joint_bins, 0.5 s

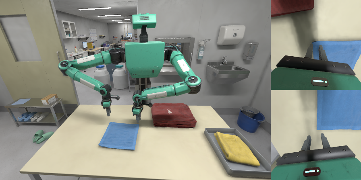R joints 68 72 -106 133 -122 69 -22, 344 -315 98, 0 0 -100, 100 0 0, 36. L joints 69 7 -105 101 66 -78 -13, 407 -80 64, 0 0 -100, 93 -38 0, 21. Torso joints 747. Base. Camera 1180 -108 679, -91 1 -42, 3 100 -4

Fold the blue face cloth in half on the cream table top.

128 128 128 128 128 128 128 84 137 127 142 104 144 123 120 92 128 128 128 128
